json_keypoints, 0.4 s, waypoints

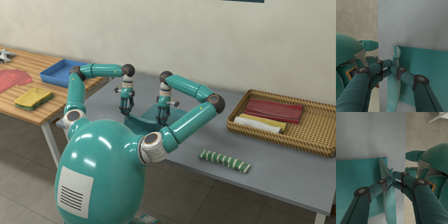R 358 -108 131, -32 1 -95, -95 0 32, 0, tips 0 -6 143, 12 8 146, -12 8 146. L 359 124 131, -32 -1 -95, 95 0 -32, 0, tips 0 5 143, 12 -8 145, -12 -8 146. Base. Camera -798 -915 1153, 69 46 -56, 50 -86 -10
{"right": {"points": [396.0, -108.6, 244.9, 367.0, -107.5, 128.0, 348.1, -107.5, 134.4], "thumb": [0.0, -6.1, 142.9], "index": [11.5, 7.8, 145.5], "middle": [-11.5, 7.7, 145.6]}, "left": {"points": [396.9, 124.4, 244.9, 368.5, 123.6, 127.9, 349.5, 123.5, 134.2], "thumb": [0.0, 4.7, 142.6], "index": [11.5, -7.6, 145.0], "middle": [-11.5, -7.9, 145.6]}, "base": [0.0, 0.0, 0.000]}

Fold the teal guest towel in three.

{"right": {"points": [360.2, -108.6, 243.7, 334.8, -107.5, 126.1, 315.6, -107.5, 131.9], "thumb": [0.0, 11.3, 132.4], "index": [11.5, -8.9, 137.4], "middle": [-11.5, -8.9, 137.5]}, "left": {"points": [361.4, 123.4, 244.5, 336.2, 122.8, 126.8, 317.1, 122.8, 132.6], "thumb": [0.0, -11.9, 132.7], "index": [11.5, 7.4, 137.3], "middle": [-11.5, 9.1, 137.4]}, "base": [0.2, 0.0, 0.001]}
